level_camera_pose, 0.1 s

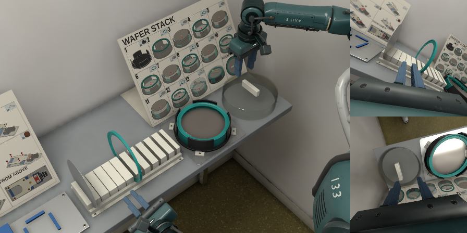R 193 879 986, -1 100 0, -78 -1 -62, 44. L -134 952 576, -61 12 78, 73 -28 62, 13. Base. Camera 1920, -2 74 67, 100 2 0
R548720497499600500422499438044 L467738394439512578573472562013 B500500500

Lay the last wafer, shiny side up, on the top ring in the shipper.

L458737388439512578577487563013
